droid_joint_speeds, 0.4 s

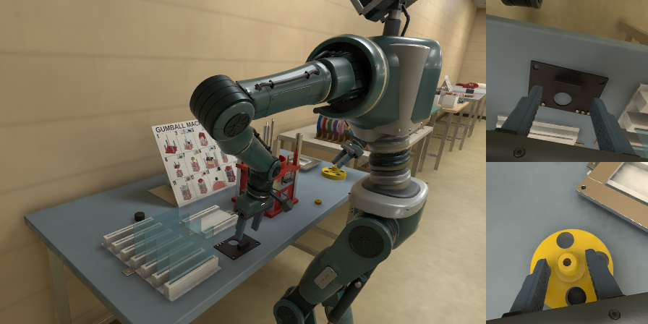R joints 80 91 -141 85 3 35 -135, 292 -480 781, 45 51 -74, 76 -65 1, 44. L joints 62 78 -124 136 20 -55 82, 221 290 787, 21 -1 -98, 6 100 0, 58. Torso joints 437. Base. Camera -232 909 1255, 58 -74 -33, -77 -63 6

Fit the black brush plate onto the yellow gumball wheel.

[-0.50, -0.15, 0.37, -0.08, 0.29, -0.01, -0.22, 0.60, 0.00, 0.01, 0.00, 0.01, 0.01, 0.00, -0.01, 0.48, -0.002, 0.000, 0.000, 0.000]
